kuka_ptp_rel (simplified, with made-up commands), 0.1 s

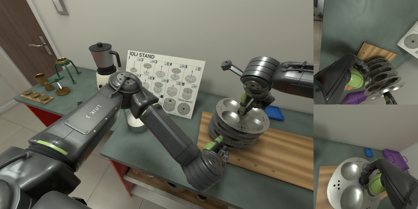R joints 113 29 -112 97 73 -87 106, 552 -166 182, 1 0 -100, 77 -63 0, 19, tips 6 27 123, 25 59 125, 6 62 125, -10 40 59, -21 40 53. L joints 88 5 -109 121 -153 83 104, 422 -98 115, 91 -42 -4, 4 -1 100, 13, tips 15 -33 124, 21 -61 125, 4 -61 125, -13 -61 121, -28 -63 110. Torso joints 429. Base. Camera 100 28 543, 68 25 -68, 34 -94 0

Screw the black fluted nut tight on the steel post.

R: PTP_REL {A1 -1.24, A2 -3.06, A3 0.25, A4 -4.83, A5 3.06, A6 -4.68, A7 6.99}
R: GRIP(1.8)
R: SET_thumb({thumb_x 1.7, thumb_y 1.6, thumb_z -0.5})
R: SET_middle({middle_x 0.3, middle_y -1.4, middle_z 0.2})
L: PTP_REL {A1 -0.16, A2 -0.01, A3 -0.17, A4 -0.10, A5 -0.22, A6 -0.08, A7 0.06}
L: GRIP(13.0)
SET_torso({t1 1.4})
